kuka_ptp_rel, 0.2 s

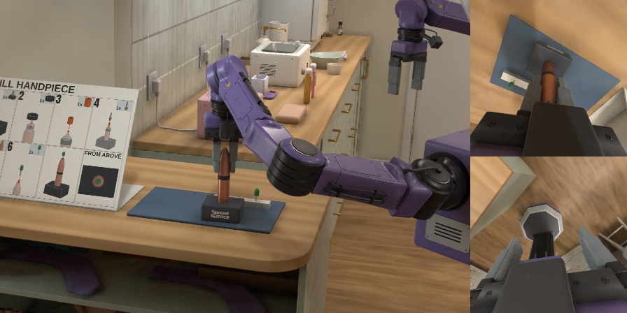R joints 155 36 63 96 96 128 -172, 397 -149 266, 0 0 -100, 0 -100 0, 94. L joints 122 68 79 91 -24 -139 -142, 489 404 132, 0 0 -100, 63 78 0, 26. Torso joints 606. Base. Camera -739 1568 676, 68 -67 -29, -69 -72 4

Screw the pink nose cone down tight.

L: PTP_REL {A1 0.03, A2 -0.03, A3 -0.05, A4 -0.03, A5 -0.03, A6 0.05, A7 0.18}
L: GRIP(40.5)
